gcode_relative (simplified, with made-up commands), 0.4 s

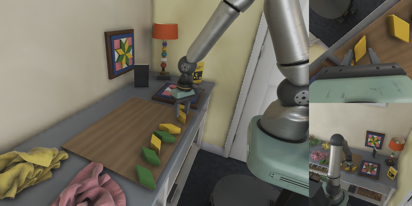R 430 35 38, 0 0 -100, 51 86 0, 47. Base. Camera 246 719 446, 38 -80 -46, -90 -44 3

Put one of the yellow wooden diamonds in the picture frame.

G91 G1 X-0.1 Y-0.9 Z4.4 A0.0 B0.0 C0.0 S29.9
